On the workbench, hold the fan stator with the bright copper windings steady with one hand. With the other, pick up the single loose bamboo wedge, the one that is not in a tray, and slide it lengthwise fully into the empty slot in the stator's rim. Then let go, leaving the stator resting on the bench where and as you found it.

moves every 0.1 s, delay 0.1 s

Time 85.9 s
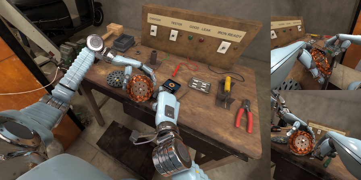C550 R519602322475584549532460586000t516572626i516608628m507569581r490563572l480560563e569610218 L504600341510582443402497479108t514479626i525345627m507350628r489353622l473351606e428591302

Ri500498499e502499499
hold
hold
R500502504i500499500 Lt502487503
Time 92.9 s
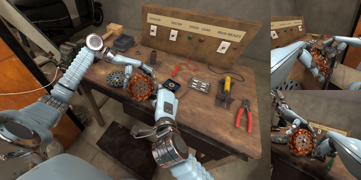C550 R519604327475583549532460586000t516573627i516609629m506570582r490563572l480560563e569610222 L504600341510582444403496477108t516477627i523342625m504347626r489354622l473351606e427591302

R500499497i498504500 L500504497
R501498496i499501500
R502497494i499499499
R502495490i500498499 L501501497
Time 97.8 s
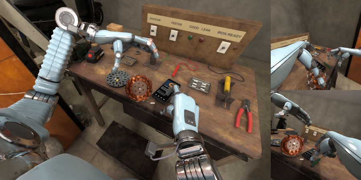C550 R528592312475584548532460586030t517551628i516626627m507569582r490563572l480560563e568612208 L500569338528580448406512468108t517491619i525330617m506329617r489329613l472334592e421585304

hold
hold
hold
hold
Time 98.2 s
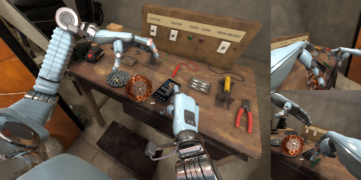C550 R528592312475584548532460586030t517551628i516626627m507569582r490563572l480560563e568612208 L500569338528580448406512468108t517491619i525330617m506329617r489329613l472334592e421585304

hold
hold
hold
hold
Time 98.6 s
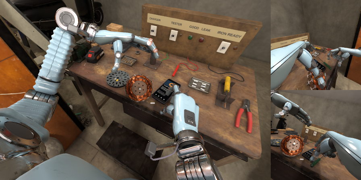C550 R528592312475584548532460586030t517551628i516626627m507569582r490563572l480560563e568612208 L500569338528580448406512468108t517491619i525330617m506329617r489329613l472334592e421585304

done
